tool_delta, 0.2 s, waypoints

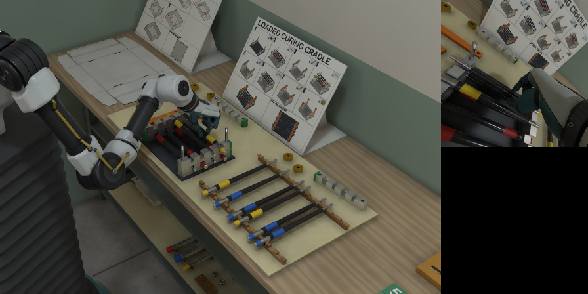R -54 1069 1535, 0 100 0, 82 0 57, 3, tips 16 34 124, 16 59 124, 7 45 63, -10 43 56, -22 42 51. Base. Camera 1138, 0 59 81, 100 0 0

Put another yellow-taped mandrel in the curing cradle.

R500500505500500500497t500511497i502490497m500499500r500500500l500500500 B500500500
